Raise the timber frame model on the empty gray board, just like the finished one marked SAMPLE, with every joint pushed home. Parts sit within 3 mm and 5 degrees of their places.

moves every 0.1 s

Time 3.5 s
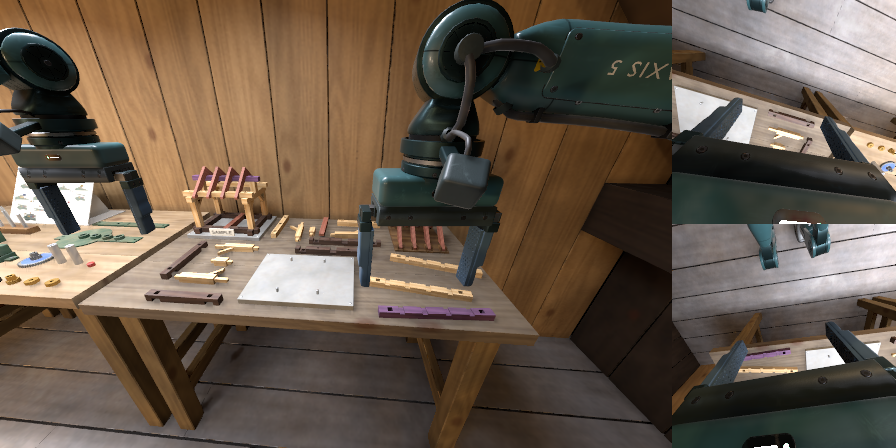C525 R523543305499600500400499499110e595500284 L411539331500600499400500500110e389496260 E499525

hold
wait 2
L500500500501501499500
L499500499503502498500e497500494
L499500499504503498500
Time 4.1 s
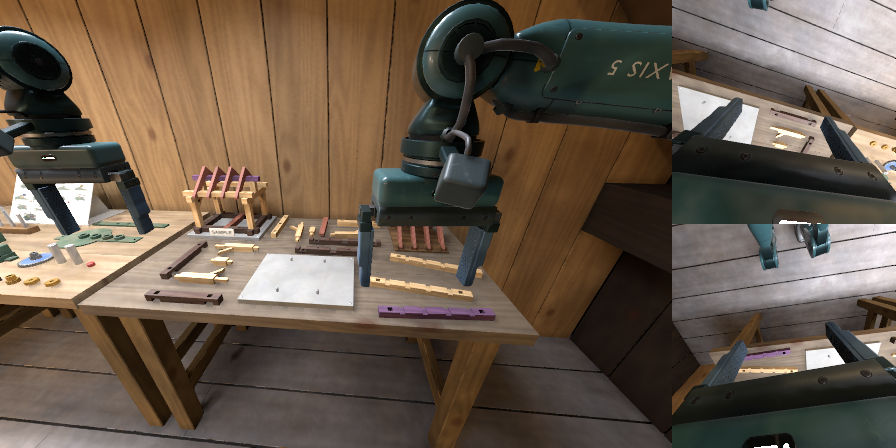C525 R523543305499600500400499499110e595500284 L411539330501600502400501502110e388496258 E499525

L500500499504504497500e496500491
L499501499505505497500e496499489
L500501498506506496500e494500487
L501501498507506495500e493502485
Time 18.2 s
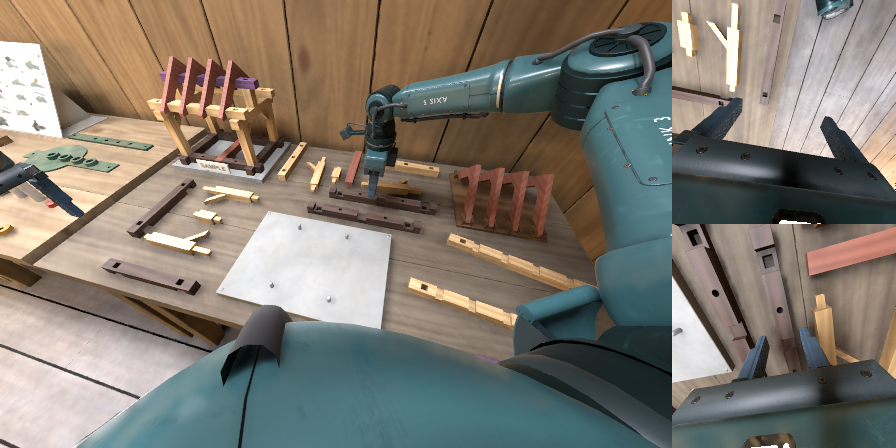C548 R525599372500600500525500597044e577519323 L388567303500600500474500403110e369515231 E485548

R499528501
R500523501
R500516501500500501460
R499509500500500501460
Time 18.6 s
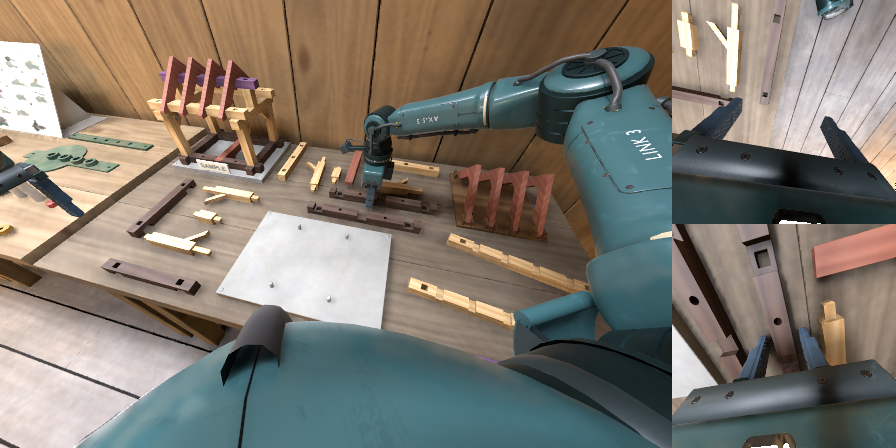C548 R524608372499600500525500597037e576524325 L388567303500600500474500403110e369515231 E485548

R500503500500500500460
R500501500500500500467
R500500500
hold
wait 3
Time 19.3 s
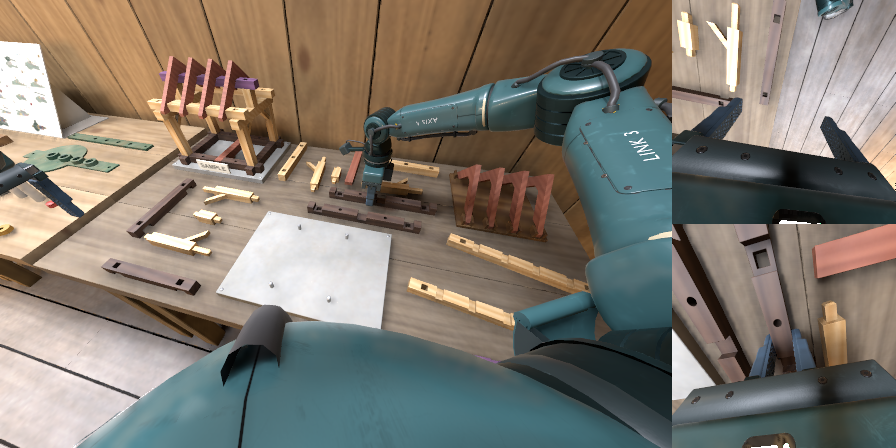C548 R524609372500600500525500597023e576525325 L388567303500600500474500403110e369515231 E485548

R500495500
R500489499
R497481497
R492475494
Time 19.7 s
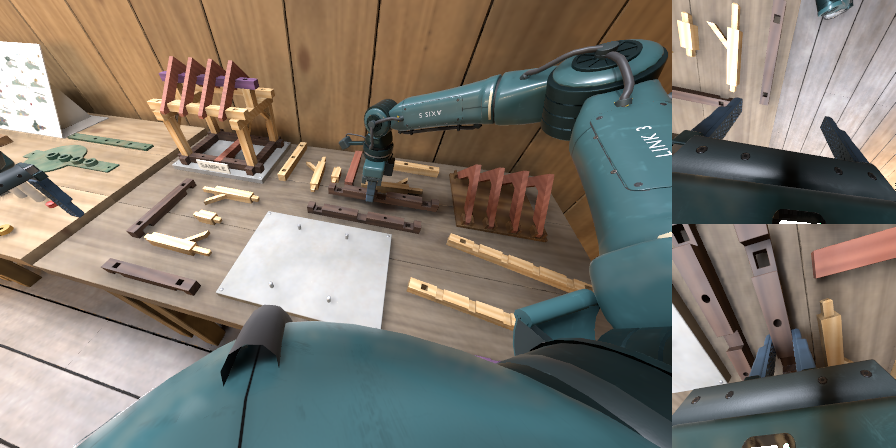C548 R524605372499600500525500597023e577523324 L388567303500600500474500403110e369515231 E485548

R483474487
R475476480500500499500e490481498
R467478474
R462480470
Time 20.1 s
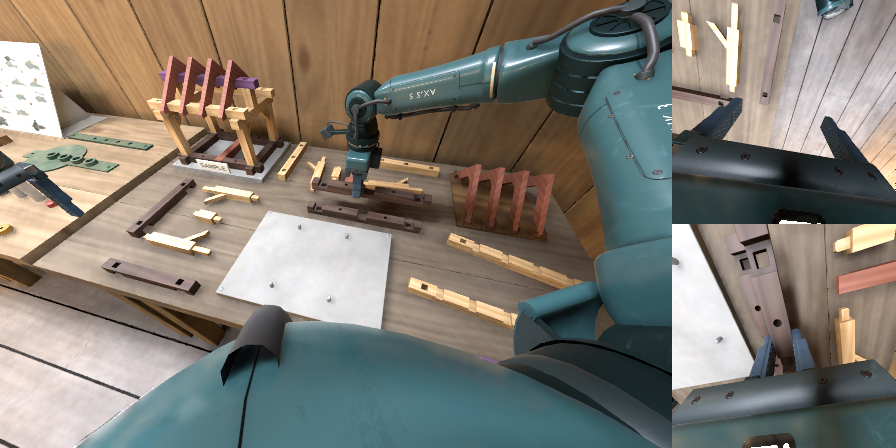C548 R511593362500600500525500597023e573515323 L388567303500600500474500403110e369515231 E485548

R460485468
R459489467500500500500
R459493467
R462497469e471491500
